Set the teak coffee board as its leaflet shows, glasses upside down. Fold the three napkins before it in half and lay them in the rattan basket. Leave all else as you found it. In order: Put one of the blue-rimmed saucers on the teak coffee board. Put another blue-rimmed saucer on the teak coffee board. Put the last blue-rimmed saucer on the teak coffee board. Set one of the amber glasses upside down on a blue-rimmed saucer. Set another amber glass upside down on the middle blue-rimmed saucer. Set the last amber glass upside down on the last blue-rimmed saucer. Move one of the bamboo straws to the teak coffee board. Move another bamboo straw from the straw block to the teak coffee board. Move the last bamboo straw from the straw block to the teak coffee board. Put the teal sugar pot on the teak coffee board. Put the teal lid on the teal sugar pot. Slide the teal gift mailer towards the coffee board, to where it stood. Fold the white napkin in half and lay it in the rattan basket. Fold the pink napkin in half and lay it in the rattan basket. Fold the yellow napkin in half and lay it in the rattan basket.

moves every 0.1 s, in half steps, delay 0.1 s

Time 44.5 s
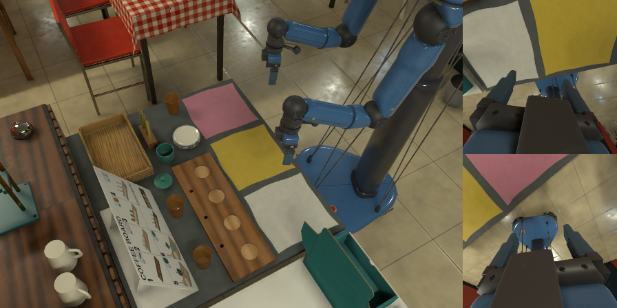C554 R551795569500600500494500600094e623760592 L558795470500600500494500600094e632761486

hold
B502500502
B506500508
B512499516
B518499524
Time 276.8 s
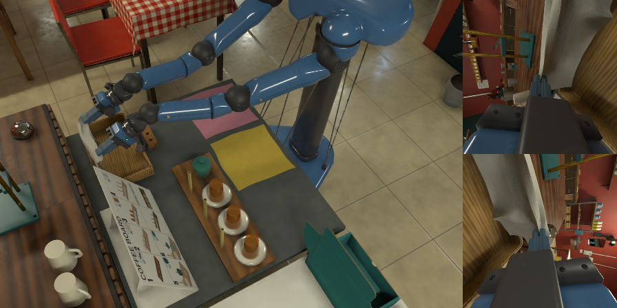C554 R373800502422546458459411478002e482775576 L393799465422546458541589522002e516770510

R505528504 L504530501
R511524506502500497500 L509526504501500496500
R516522509503500492500 L516524509502498494500
R520520513504500491500 L519520512503500492500
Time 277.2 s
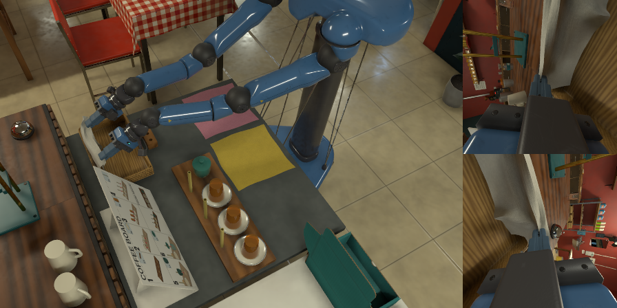C554 R375805504424550459455414476002e483778577 L395806466424550459544587523002e517773511

R520520513503500492500 L522518511504500491500
R523522512504500491500 L523518512504500491500
R523518512506500492500 L523522512506500492500
R523518512507500490500 L523520512506500489500
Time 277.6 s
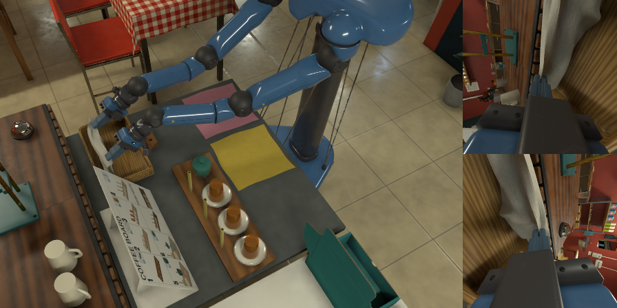C554 R380810506427556460451417474002e485783579 L399810469427556461549583526002e520779512

R523520512506500489500 L524520511506500489500
R523520512507500488500 L523518512507500488500
R523520512508500486500 L525520514508500486500
R523518512508502486500 L525518514508500486500
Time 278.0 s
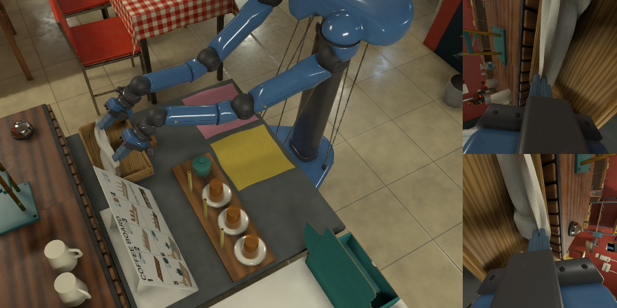C554 R385815509434566464442424469002e487786579 L405815472433566465558576531002e522783512

R525520514507500488500 L525520514505500486500
R525518514507500488500 L525520514506500485500
R524518515506500485500 L525518514508500486500
R523518512508500483500 L524516511508500486500
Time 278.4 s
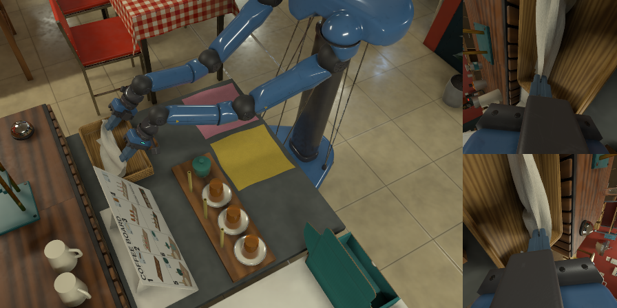C554 R390818512440573467436431466002e488788580 L410818475439573468564569534002e523785513

R525518514509500484500 L524518511509500484500
R525516514509500484500 L524518511508500483500
R523518512508500486500 L523518512506500485500
R517514510507500488500 L519514512507500488500
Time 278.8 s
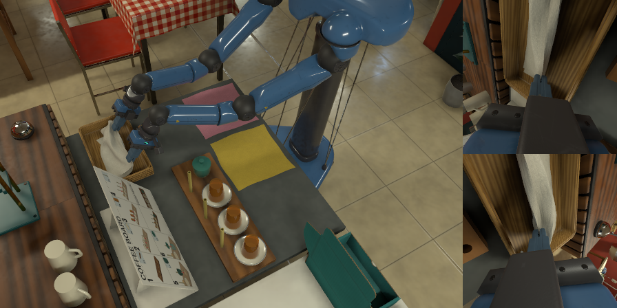C554 R396823515450582472428443461002e488788580 L416823478449582473572558538002e523785513

R514510508504500491500 L514508508504498491500
L508504503
L504502501501500498500
hold
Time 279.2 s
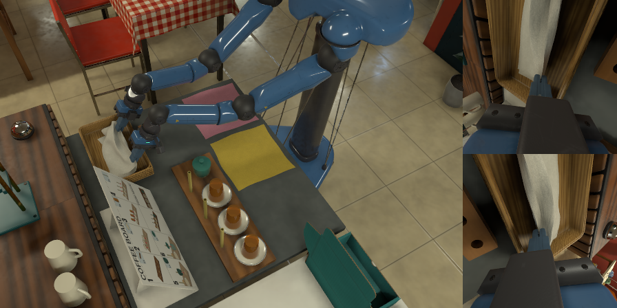C554 R397824516452584473426445460002e487787580 L417824478452584474574555540002e523784513

hold
hold
L500498500
hold
hold
L501498498
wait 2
L500498500
R502500501501500498514 L500498500500500500514
hold
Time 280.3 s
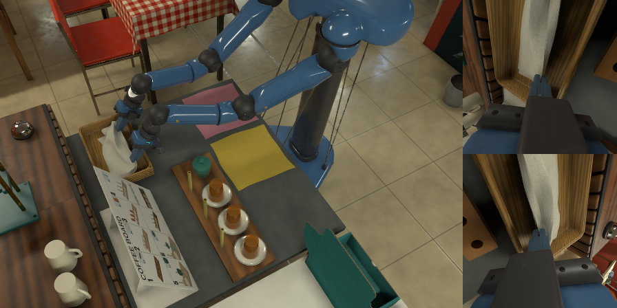C554 R397824516452584473426445460002e487787580 L417824478452584474574555540002e522784513

hold
hold
hold
R500498500
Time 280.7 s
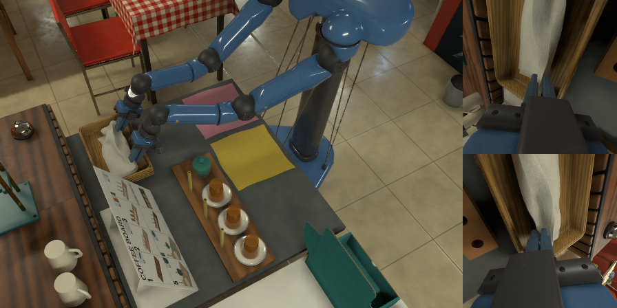C554 R397824516453584474426446460016e487787580 L417824478452584474574554540016e522784513

hold
hold
hold
hold
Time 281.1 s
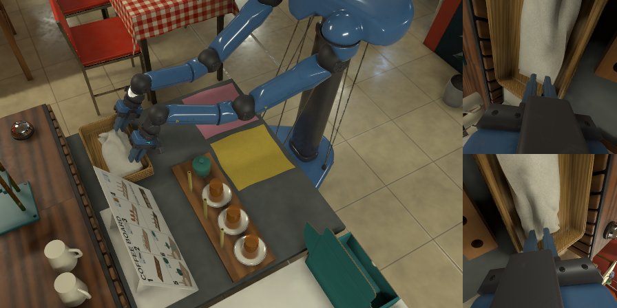C554 R397824516453584474426446460016e487787580 L417824478452584474574554540016e522784513

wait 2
R502498501500500500504 L500498500500500500504
R503494502 L503494502
R505488504 L505488504
R508480503 L509482504
R511476506502502501500 L511476506
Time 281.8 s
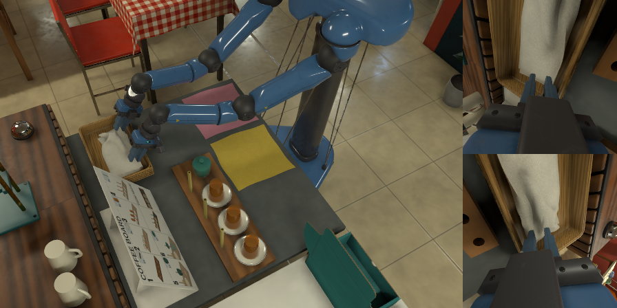C554 R398821516453584474426446460020e488788580 L418821479452584474574554540020e523785513

R512474507 L511474506
R512474507 L511474506
R511476506 L512474507
R509476504 L510474507
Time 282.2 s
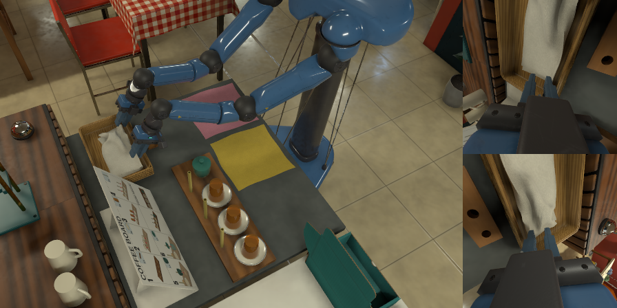C554 R400816518452584475426446460020e489789580 L420816480452584474574555540020e524787514

R509478504 L508480506
R508484503 L506486502
L504492501
hold
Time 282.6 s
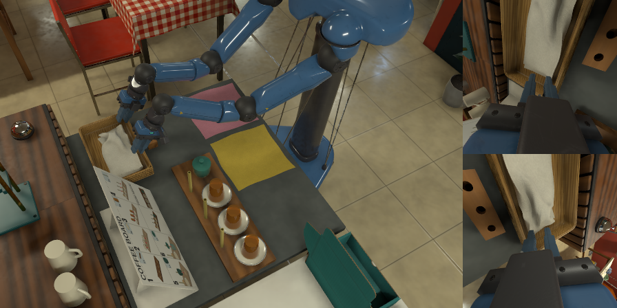C554 R402813518452584475426446460020e489790580 L422812481452584474574555540020e524787514

hold
R500498500
hold
L500498500
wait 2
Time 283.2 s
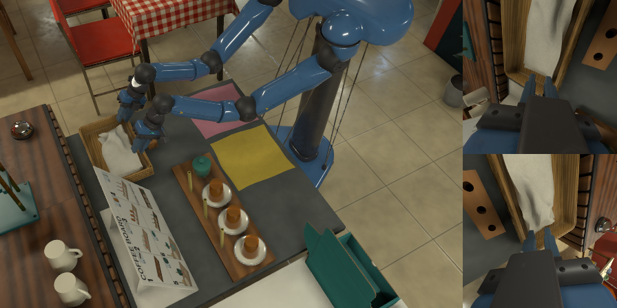C554 R402813518452584475426446460020e489790580 L422812481452584474574554540020e524787514

hold
R500492500 L500492500
R500480500e500484500 L500480500e497482500
R502466501e500468500 L500466500e499466502
R502456501e500458500 L502456501e500456500
R502448501e498454499 L502448501e497454500
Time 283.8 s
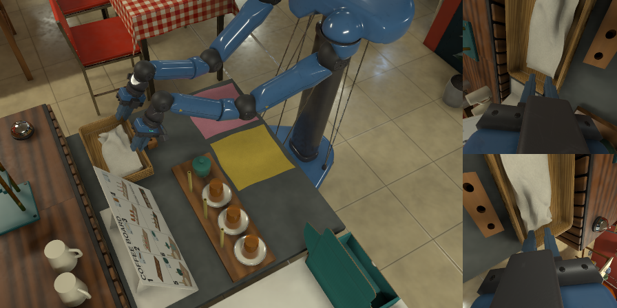C554 R402806518452584475426446460020e489783580 L422806481452584474574554540020e524781514

R500446500e498454499 L502446501e497454500
R500452500e498456499 L500450500e497454500
R500458500e500458500 L500458500e498456499
R500460500e500460500 L500460500e500458500
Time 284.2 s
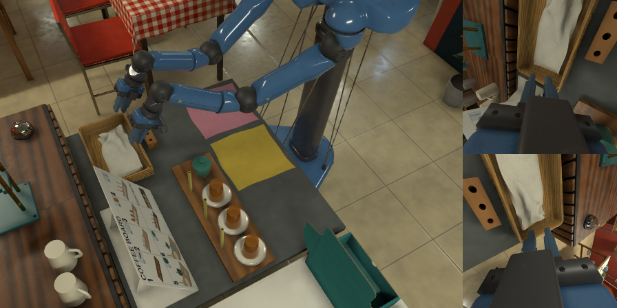C554 R402796518452584475426446460020e489773580 L422796481452584474574554540020e524771514

R502460501e500460500 L502460501e500460500
R503458500e500460500 L502458501e500458500
R501456498e500458500 L500456500e500456500
R500458500e500458500 L500458500e500456500
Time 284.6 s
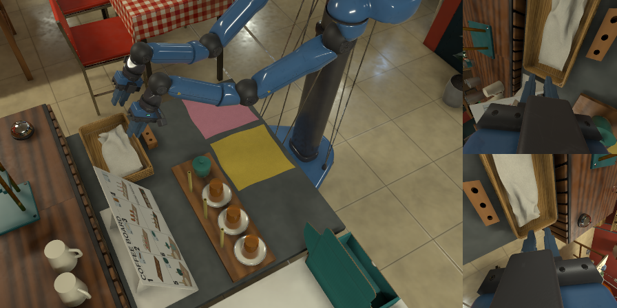C554 R402787518452584475426446460020e489764580 L422787481452584474574554540020e524762514

R500458500e500458500 L501458498e500458500
R500460500e500460500 L503460500e500458500
R500464500e502462501 L502466501e502460501
R502476501e503472502 L500478500e502468501
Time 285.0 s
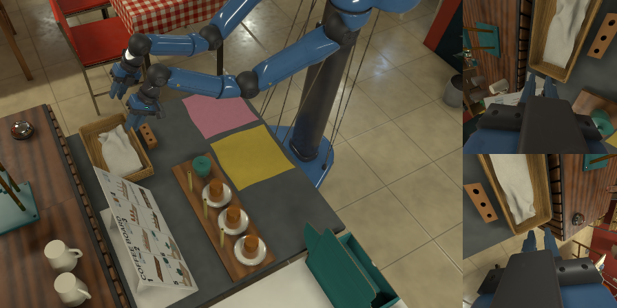C554 R402778518452584475426446460020e489755580 L422778481452584474574554540020e524753514

L500490500
hold
hold
hold
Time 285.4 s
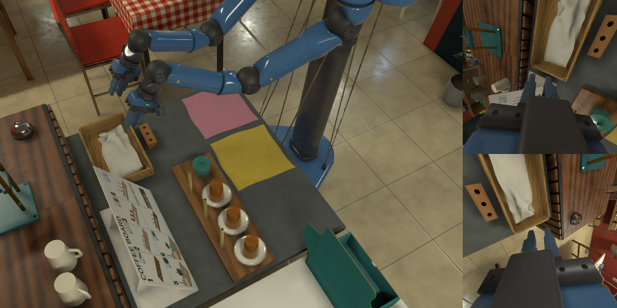C554 R402776518452584475426446460020e489753580 L422776481452584474574554540020e524751514

hold
R516502512 L517502510501500498503
R533508523501500498505 L534508521501500496505
R549516535504500495500 L551516531501500496500
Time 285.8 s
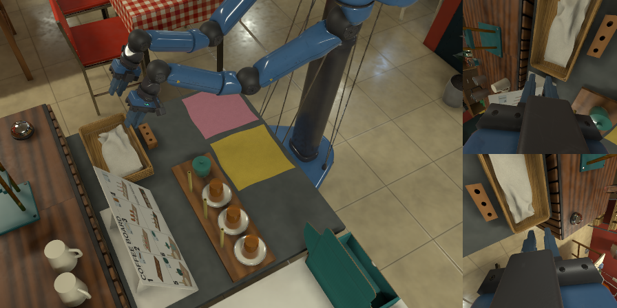C554 R404777520452584475426446460020e491757582 L424777482453585475574553540020e526754515

R562518544502500494509 L565518537502500497509
R568520549502500494500 L573520540504500495500
R568520549504500495512 L573520543503500492503
R568522549504500495500 L570522543503500492500
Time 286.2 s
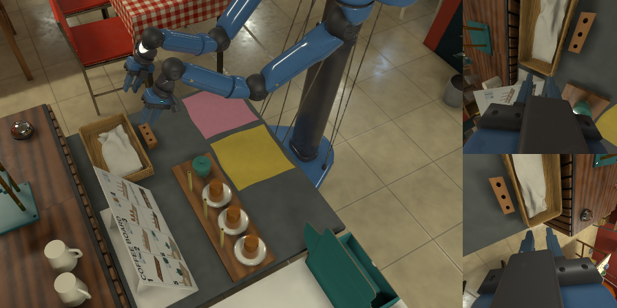C554 R418781530455586476424450459032e500769589 L438780490455586476576550541032e536767519

R568524549503500492504 L571524541502500494504
R567522548503500492500 L571522541502500494500
R567522548505500494504 L570522543503500492503
R569522547504500495500 L571522541505500494500
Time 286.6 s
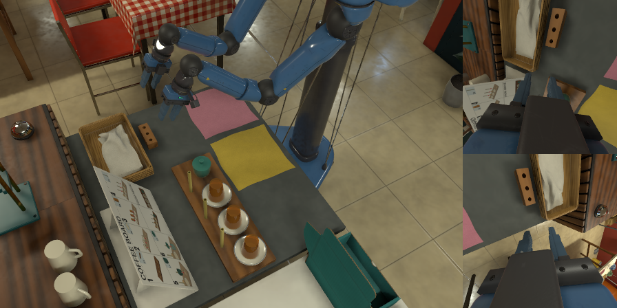C554 R432785540459589478422454458040e510778596 L454785499459589478578547541039e547776524

R569522547502500494503 L571522541505500494504
R568522549503500492500 L571522541502500494500
R567522551505500494503 L571522541502498494503
R567524548505500494500 L570524543503500492500
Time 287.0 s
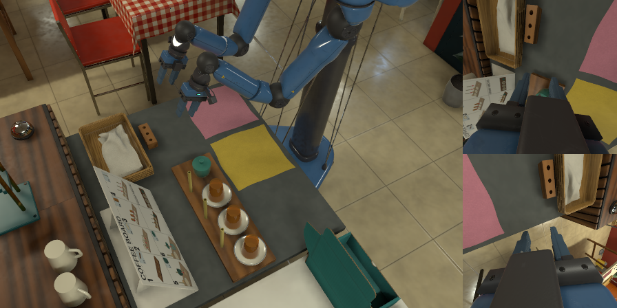C554 R448790551463591480420458457046e520786605 L470790509463591480580542543046e559783528

R565528547503500492500 L569526542503500492500
R563536545504502491500 L564534541504500491500
R562544544506502489500 L560544540506502489500
R561546541506502489500 L559548542506502489500
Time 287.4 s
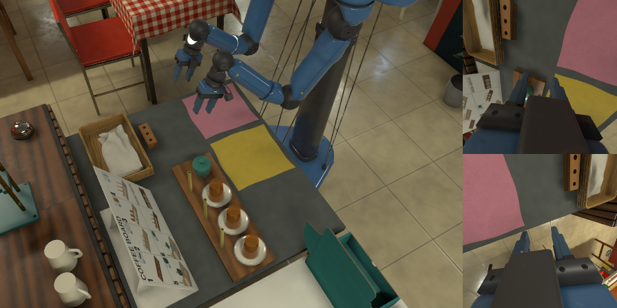C554 R464799563469594484417465456046e532790614 L486798519469594483583535543046e571788531

R560546540506502489500 L559548542506502489500
R560546540506502489500 L559546542506502489500
R560548540506502489500 L558548539507502488500
R555552537508500486500 L553552535508502486500
